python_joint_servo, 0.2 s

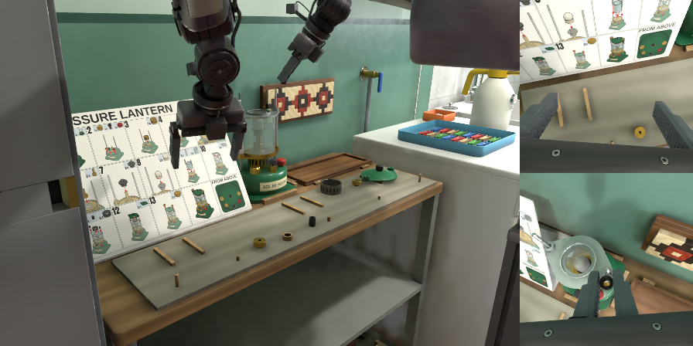R joints 72 36 -69 104 -70 -32 -63, 565 -38 309, 51 28 -81, 47 -88 -1, 14. L joints 92 90 -115 127 -45 -20 -80, 413 316 195, 40 -12 -91, -28 -96 0, 108. Torso joints 835. Base. Camera -243 740 433, 72 -61 -33, -65 -76 0
right.servo_j([1.252, 0.620, -1.211, 1.823, -1.230, -0.559, -1.102])
right.gripper.move(0.014)
left.servo_j([1.603, 1.576, -2.016, 2.215, -0.791, -0.354, -1.390])
left.gripper.move(0.108)
torso.move(0.835)
base.move(0.000, 0.000, 0.000)

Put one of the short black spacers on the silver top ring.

right.servo_j([1.254, 0.595, -1.219, 1.776, -1.212, -0.559, -1.130])
right.gripper.move(0.011)
left.servo_j([1.603, 1.575, -2.016, 2.214, -0.791, -0.353, -1.390])
